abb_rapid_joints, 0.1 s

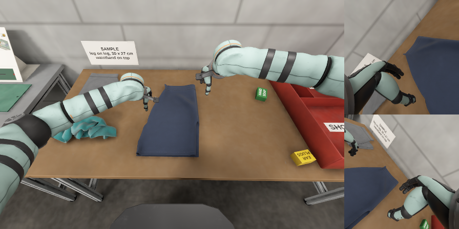R joints 81 52 -76 98 78 -76 86, 560 -128 1064, 0 0 -100, 99 12 0, 54, tips 12 6 104, 18 72 105, 3 73 105. L joints 58 37 -59 87 59 -80 80, 571 110 956, -1 0 -100, -100 9 1, 54, tips 13 -6 105, 18 -73 105, 4 -73 105. Torso joints 341. Base. Head 0 49. Camera 93 0 1466, 63 0 -78, 0 -100 0
T_ROB_R: MoveAbsJ [80.5,52.1,-75.7,97.8,77.8,-76.0,86.2], vmax, fine, tool0;
T_ROB_R: g_MoveTo 54.4;
T_ROB_R: Set_thumb [12.5,5.6,104.4];
T_ROB_R: Set_index [17.6,72.4,105.4];
T_ROB_R: Set_middle [3.3,72.7,105.2];
T_ROB_L: MoveAbsJ [58.3,36.7,-58.8,86.5,58.6,-79.7,79.6], vmax, fine, tool0;
T_ROB_L: g_MoveTo 54.2;
T_ROB_L: Set_thumb [12.8,-6.1,104.6];
T_ROB_L: Set_index [17.7,-73.0,105.5];
T_ROB_L: Set_middle [3.8,-72.7,105.2];
Set_torso [341.4];
Set_base [0.0,0.0,0.0];
Set_head [0.1,48.6];

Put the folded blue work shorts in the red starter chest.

T_ROB_R: MoveAbsJ [77.5,47.4,-76.8,93.1,72.1,-73.3,86.6], vmax, fine, tool0;
T_ROB_R: g_MoveTo 54.6;
T_ROB_R: Set_thumb [12.6,5.4,104.4];
T_ROB_R: Set_index [17.5,72.6,105.4];
T_ROB_R: Set_middle [3.3,72.8,105.2];
T_ROB_L: MoveAbsJ [57.6,34.3,-59.6,82.5,55.7,-76.3,78.0], vmax, fine, tool0;
T_ROB_L: g_MoveTo 53.9;
T_ROB_L: Set_thumb [12.7,-6.0,104.6];
T_ROB_L: Set_index [17.6,-72.5,105.4];
T_ROB_L: Set_middle [3.7,-72.8,105.3];
Set_base [0.0,-0.1,0.0];
Set_head [0.2,48.5];
